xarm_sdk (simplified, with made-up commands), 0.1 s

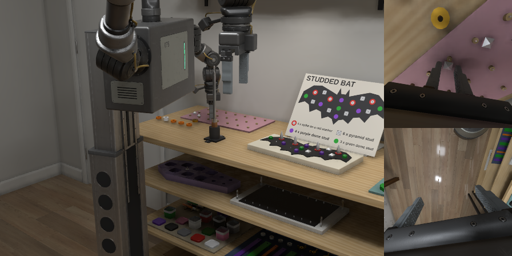R 477 -416 450, 0 0 -100, 0 100 0, 110. L -4 717 33, 0 0 -100, -36 93 0, 27. Base. Camera 804 -1465 679, -37 88 -29, 92 38 -2
right.set_servo_cartesian([476.8, -415.9, 450.3, -180.0, 0.0, 180.0])
right.set_gripper_position(850)
left.set_servo_cartesian([-3.6, 717.0, 33.3, -179.9, 0.1, -159.2])
left.set_gripper_position(211)
base.move(0.0, 0.0, 0.0)

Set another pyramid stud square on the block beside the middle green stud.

right.set_servo_cartesian([476.9, -416.2, 450.2, -180.0, 0.0, 180.0])
left.set_servo_cartesian([-3.7, 717.0, 25.2, -179.9, 0.1, -159.1])
base.move(0.0, 0.1, 0.0)
